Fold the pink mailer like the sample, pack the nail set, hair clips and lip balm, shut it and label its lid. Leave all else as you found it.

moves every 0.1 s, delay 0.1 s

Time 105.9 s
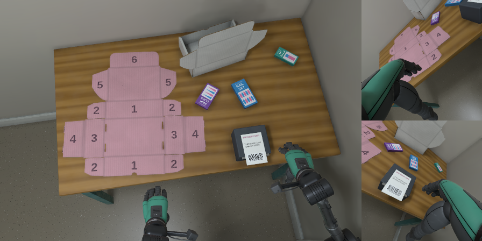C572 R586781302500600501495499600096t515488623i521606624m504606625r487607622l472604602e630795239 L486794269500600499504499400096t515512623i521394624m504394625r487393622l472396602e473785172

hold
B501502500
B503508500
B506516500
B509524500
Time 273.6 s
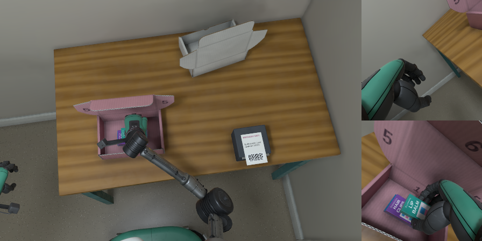C572 R453803339492600499490501599040t516517624i521571625m504572624r487572622l472590609e525788273 L358799295500599517502517401035t515478625i521428625m504428626r487428622l473426609e344716189

hold
hold
hold
hold
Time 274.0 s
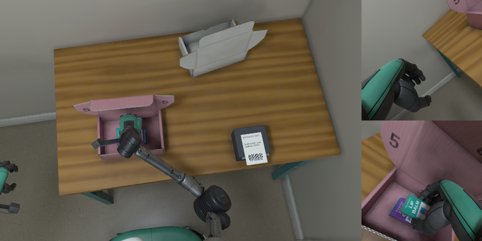C572 R452803339491600499490500600040t516517624i521571625m504572624r487572622l472590609e526788273 L358799295500599517502517401035t515478625i521428625m504428626r487428622l473426609e344716189

R500515501
R500528501
R501526501
R501514500
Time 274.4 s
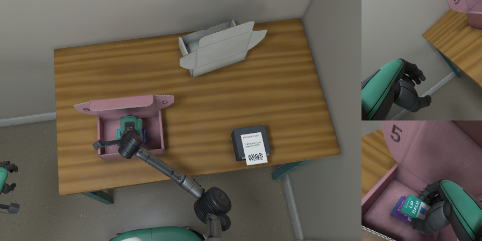C572 R452809339491600499490501599040t516517624i521571625m504572624r487572622l472590609e526790271 L358799295500599517502517401035t515478625i521428625m504428626r487428622l473426609e344716189

R500508500
R500506500
R500503500
hold
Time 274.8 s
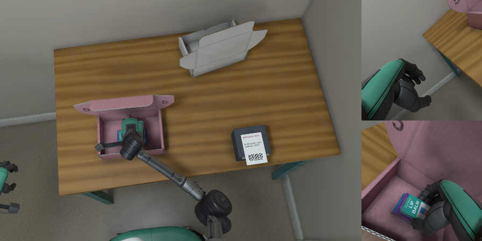C572 R452814340491600499490500599040t516517624i521571625m504572624r487572622l472590609e527791269 L358799295500599517502517401035t515478625i521428625m504428626r487428622l473426609e344716189

hold
Rt501508499i499495499m501498500
Rt500503500i500498500m500499500r500499500
Rt500499500i500501500m500501500r500501500
Ri500501500r500502500l500501499
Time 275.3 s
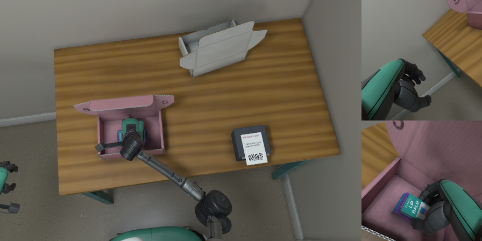C572 R452814340491600499490500599041t516516624i521572625m504572625r487572622l472590609e527791269 L358799295500599517502517401035t515478625i521428625m504428626r487428622l473426609e344716190

Rt500499500i500502500m500502500r500503500l500502499
Rt500498500i500502500m500503500r500503500l500504499
Rt500495500i500507500m500507500r500507500l499507497
Rt500493500i500510500m500509500r500509500l499508497
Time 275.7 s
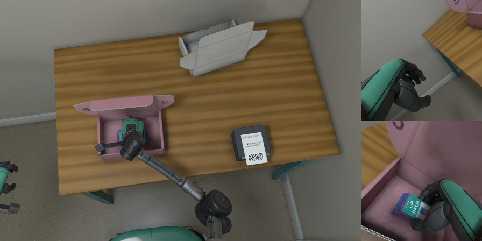C572 R452814340491600499490500599046t516514625i521574626m504575625r487575622l473592608e527791269 L358799295500599517502517401035t515478625i521428625m504428626r487428622l473426609e344716189

Rt499496500r500508500l500504498
Rt499499500l501500500
Rl500497501
Rl500497502
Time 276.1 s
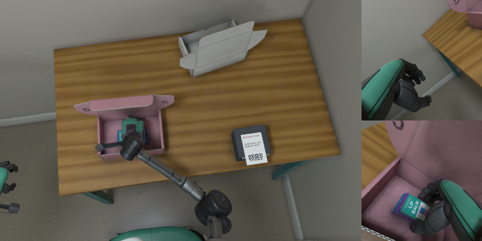C572 R452814340491600499490500599059t515509625i521584626m504583625r487584622l473596606e527791269 L358799295500599517502517401035t515478625i521428625m504428626r487428622l473426609e344716189

R500499500l500497502
Rl500496502
R500497499
R500488498l500496501
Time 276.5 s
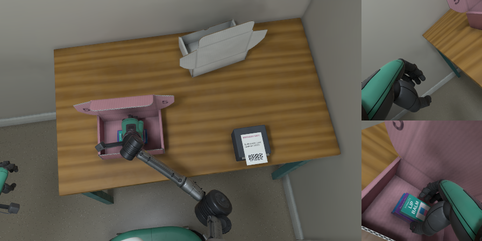C572 R452814340491600499490500599059t515509625i521584626m504583625r487584622l472591609e527791269 L358799295500599517502517401035t515478625i521428625m504428626r487428622l473426609e344716189

R502476498l500497500
R508467496l500499500
R513465494l500498500
R511477496
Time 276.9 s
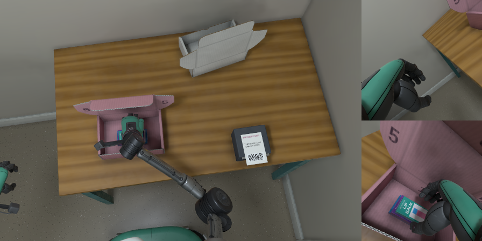C572 R454803338491600499490500600059t515509625i521584626m504583625r487584622l472588609e527790271 L358799295500599517502517401035t515478625i521428625m504428626r487428622l473426609e344716190

R504492498
R501499500
hold
R504499500500500501500t500502500i500498500m500498501r500497500l500498500 L502499502500500499500
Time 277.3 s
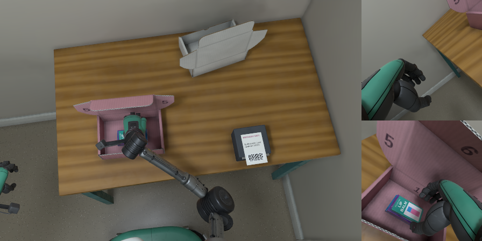C572 R456799337491600499490500599059t515509625i521584626m504583625r487584622l473586609e528788272 L358799295500599517502517401035t515478625i521428625m504428626r487428622l473426609e344716189

R523496500499499507500t500508500i500492500m500492501r500492500l500492500e525504492 L510496514499501492500
R544493501498498514500t500511500i500488500m500488501r500488500l500489500 L518492527498502485500
R556492502497497517500t500511500i500493500m500495500r500495500l500496500 L523490533498502482500
R558492502497497518500t500504500i500495500m500495500r500495500l500496500 L524489534498501481500
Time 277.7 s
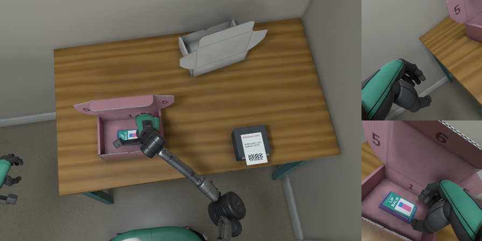C572 R468797337478598497488500599042t515517625i521575626m504574626r487575622l473577609e538790268 L363797303514598515502515401035t515478625i521428625m504428626r487428622l473426609e343717195

R556491501497497518500t500503500 L523490534498501480500
R555491501497497517500t500505499i500495499m500496499l500497500 L522490533498502480500
R556492502497497517500t500502500i500499500m500499500 L521491533499502480500
R553492504497498518500 L522491534499501481500
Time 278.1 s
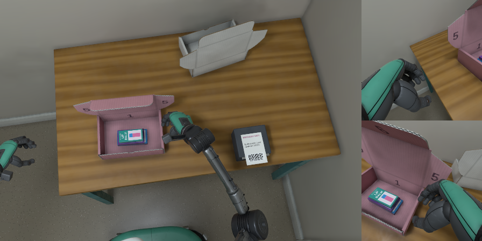C572 R494793338452587491483500598032t515524624i521570625m504571625r487572622l473574609e559792253 L375792319545589510504510401035t515478625i521428625m504428626r487428622l473426609e338742207

R537490512497499518500m500501500 L523491534498501481500
R520489521496499518500t500499500 L523492534498501481500
R511488527496500518500 L522493534498501481500
R508489529496500518500 L522493534498501481500
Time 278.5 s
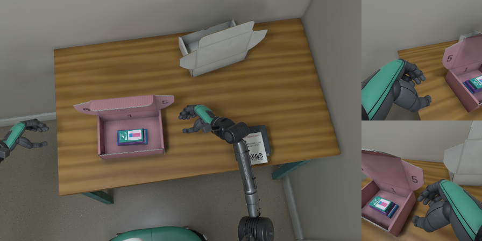C572 R505788344433573487481500598034t515522625i521571626m504572625r487572622l473574609e560792251 L385789332565575507504506400035t515478625i521428625m504428626r487428622l473426609e341757218

R507489529496500518500 L523493534499502481500
R505488530496500518500 L523493533499502481500
R495488536497501517500 L523493533498501481500
R484489540498501514500 L522493531498501482500e524511534
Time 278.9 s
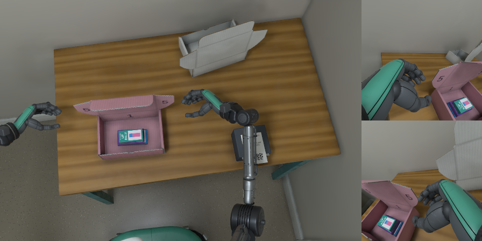C572 R506782359414549483481500598034t515522625i521571626m504572625r487572622l473574609e551788264 L398784348586551502502501400035t515478625i521428625m504428626r487428622l473426609e354771239

R486494527499501508500 L514496520499500489500
R494497510 L504499507500499496500
R499499500500501500500 L500499499
hold
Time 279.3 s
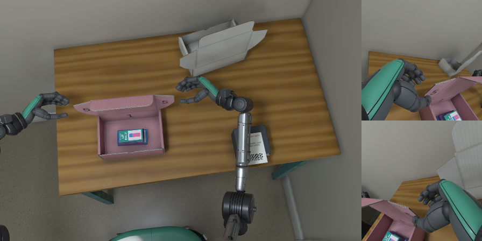C572 R502780366411542483481500598034t515522625i521571626m504572625r487572622l473574609e547785269 L401783353591542501501500400035t515478625i521428625m504428626r487428622l473426609e358773244

hold
hold
R500500500
R495500498t500506500i500494500m500495500r500495500l500495500 L506500500t500494500i500504501m500506500r500505500l500505500
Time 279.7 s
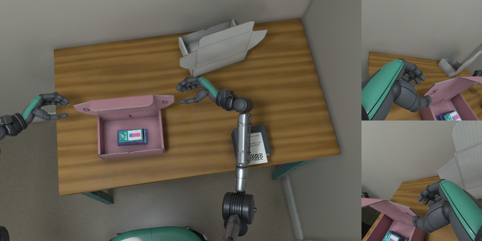C572 R502780366411542483482500598034t515522625i521571626m504572625r487572622l473574609e547785269 L401783353591542502502500400035t515478625i521428625m504428626r487428622l473426609e357773244

R486501495 L517500501i500504501
R479503494m500495500r500495500 L525502503i500505500
R476503495t501508498i500495498m500498499l500498500 L527502503t500495499m500502499l500502500
R481502496t500501500i500500499m500499500 L521501502t500499500i500502500
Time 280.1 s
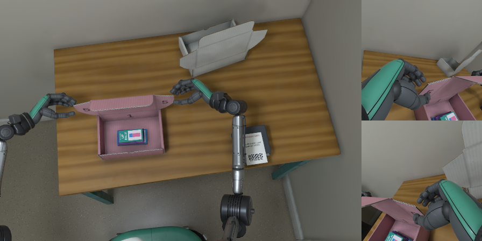C572 R496781364411542483482500598023t515528624i521565626m504567625r487567622l472569609e545787268 L409784354591542502502500400024t515473625i521432626m504434626r487433622l473431609e359774245

Rt500499500i500501500 L510501501i500501500
R498500499 L503500500m500499500
hold
hold
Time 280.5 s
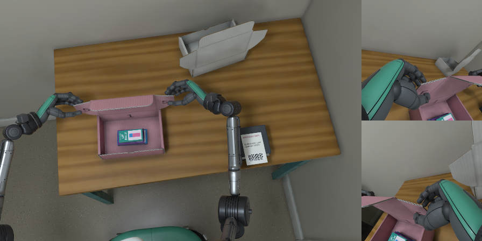C572 R492781364411542483482500598023t515528624i521566625m504566625r487566622l472569609e544789267 L413784354591542502502500400023t515472625i521434626m504434625r487433622l473431609e360774245

Rt500504500i500496500m500495500r500495500l500494500 Lt500494500i500506500m500504501r500505500l500505500
hold
Rt500504500i500495500m500495500r500495500l500494500 Lt500494500i500506500m500505500r500506500l500505500
Rt500504500i500495500m500495500r500494500l500494500 Lt500495500i500506500m500506500r500506500l500506500
Rt500504500i500495500m500495500r500495500l500494500 Lt500495500i500506500m500506500r500506500l500505500
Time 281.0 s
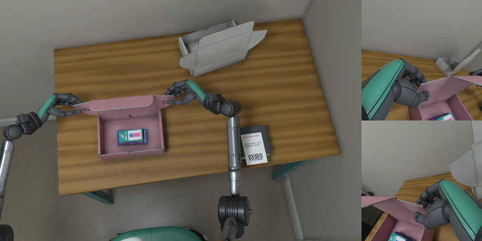C572 R492781364411542483482500598015t515532624i521562625m504561625r487562622l472563609e544789267 L413784354591542502502500400013t515466625i521440626m504438626r487438622l472436609e360774245

Rt500504500i500495500m500495500r500494500l500494500 Lt500495500i500507500m500506500r500506500l500506500
Rt500504500i500495500m500495500r500494500l500494500 Lt500495499i500507499m500506499r500506500l500506500
Rt500504500i500495500m500495500r500494500 L500499500500501500500t500495499i500501499m500506499r500505500l500506500
Rt500504500i500495500m500495500 Lt500493498i500505498m500501499r500506500l500506500
